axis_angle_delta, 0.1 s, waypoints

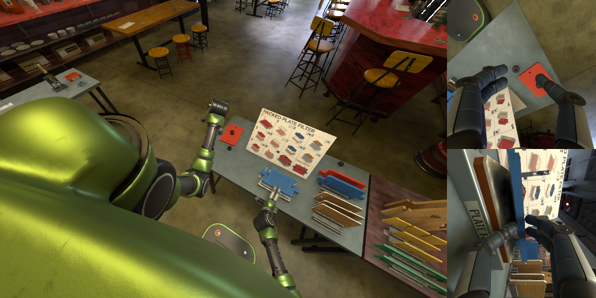R 489 -74 73, 100 0 -5, 5 1 100, 12, tips 0 -15 144, 12 14 147, -12 14 147. L 573 386 232, 0 0 -100, 64 77 0, 46, tips 0 32 146, 12 -31 147, -12 -31 147. Base. Camera 93 38 920, 47 29 -84, 53 -85 0

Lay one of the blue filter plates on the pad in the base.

right position: -0.3 0.0 -0.3; gripper: 1.1; thumb: 0.0 0.1 0.0; index: 0.0 0.0 0.0; middle: 0.0 0.0 0.0
left position: 0.0 0.0 0.0; gripper: 4.6; thumb: 0.0 0.0 0.0; index: 0.0 0.0 0.0; middle: 0.0 0.0 0.0
base: 0.0 0.0 0.0
